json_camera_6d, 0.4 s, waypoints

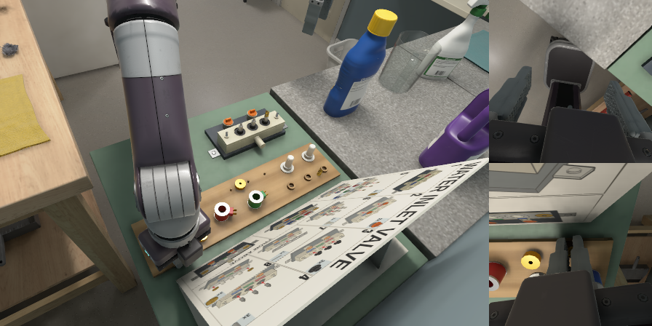R -114 164 507, -12 59 80, -73 49 -47, 8. L 187 -371 749, -11 60 79, -49 66 -57, 94. Base. Camera 536, 11 -60 -79
{"right": {"position": [-0.114, 0.164, 0.507], "rotation": [0.669, 0.639, -0.379, -0.734, 0.488, -0.473], "gripper": 0.008}, "left": {"position": [0.187, -0.371, 0.749], "rotation": [0.866, 0.451, -0.217, -0.488, 0.663, -0.568], "gripper": 0.094}, "base": [0.000, 0.000, 0.000]}

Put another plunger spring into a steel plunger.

{"right": {"position": [-0.111, 0.151, 0.489], "rotation": [0.669, 0.639, -0.379, -0.734, 0.488, -0.473], "gripper": 0.000}, "left": {"position": [0.187, -0.371, 0.749], "rotation": [0.866, 0.451, -0.218, -0.488, 0.662, -0.569], "gripper": 0.094}, "base": [0.000, 0.000, 0.000]}
